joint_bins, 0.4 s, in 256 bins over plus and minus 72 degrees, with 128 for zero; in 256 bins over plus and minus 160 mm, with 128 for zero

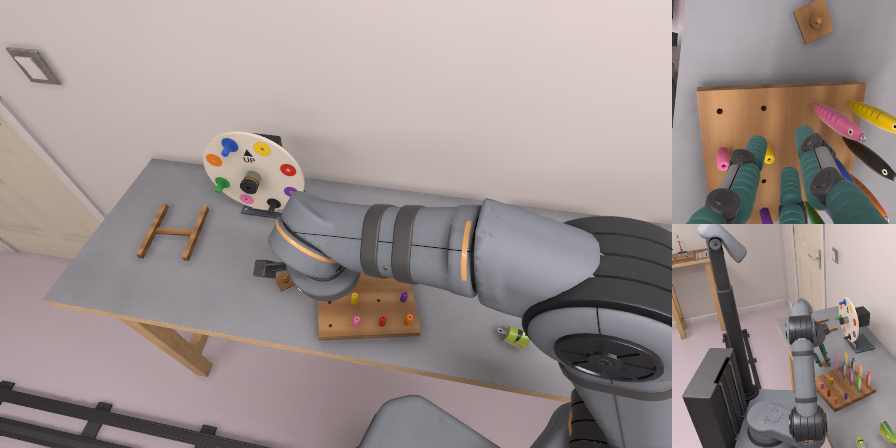R joints 20 -118 27 86 -40 75 96, 237 369 118, 28 12 -95, 16 97 17, 29. Torso joints 723. Base. Camera 3 209 669, 51 33 -79, 55 -84 0

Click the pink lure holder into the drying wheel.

137 137 126 139 158 124 99 57 128 128 128 128
